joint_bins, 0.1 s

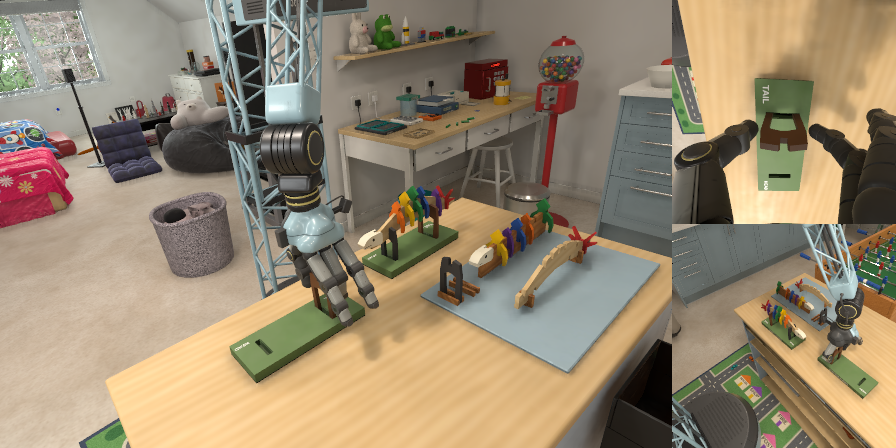R joints 28 82 -12 76 35 26 -60, 645 -412 80, 3 4 -100, 100 -3 3, 69, tips 0 -47 176, 30 111 167, 0 45 178, -30 111 167. Torso joints 926. Camera 1201 -792 542, -71 55 -44, 65 75 -10

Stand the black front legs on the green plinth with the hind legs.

128 126 128 130 128 128 128 121 128 127 128 128 130 126 128 129 128 128 130 126 128
